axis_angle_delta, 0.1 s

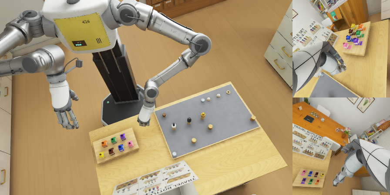R 563 11 548, 0 0 -100, 100 0 0, 104, tips 9 -10 133, 25 112 135, 7 113 135, -11 113 131. L 450 235 120, 0 0 -100, -88 48 0, 1, tips 17 -39 134, 17 -64 135, 7 -48 68, -11 -46 60. Base. Camera 951 365 1253, -51 -9 -86, 5 99 -13

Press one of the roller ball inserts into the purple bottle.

right position: 0.0 0.0 0.0; rotation: 0.68 0.65 0.36 0.1
left position: 1.9 -5.3 0.6; rotation: -0.01 0.01 -1.00 5.5; gripper: 0.0; thumb: 0.1 -2.0 -0.7; index: 0.3 1.8 -0.7; middle: 0.0 0.0 0.0; ring: 0.0 0.0 0.1
base: 0.0 0.0 0.0
